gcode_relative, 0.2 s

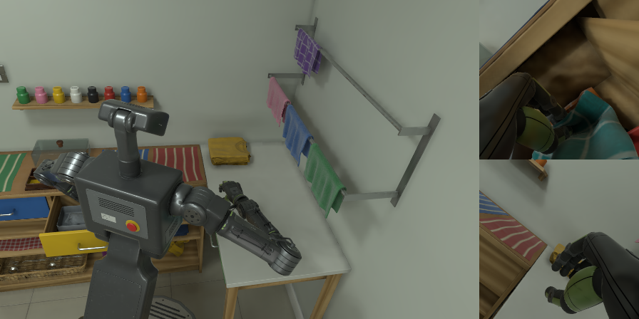R 413 -186 311, 44 39 -81, 60 54 59, 23, tips 15 28 125, 21 66 125, 4 66 125, -13 66 122, -28 69 110. L 379 358 46, 32 16 -93, -84 -40 -36, 0, tips 15 -30 124, 22 -45 124, 4 -46 125, -13 -47 122, -28 -49 109. Base. Camera -687 -506 1383, 77 19 -60, 30 -95 10

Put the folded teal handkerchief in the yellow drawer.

T1 G91 G1 X0.0 Y0.0 Z0.0 A0.0 B0.0 C0.0 S23.5
T2 G91 G1 X3.9 Y1.8 Z-2.4
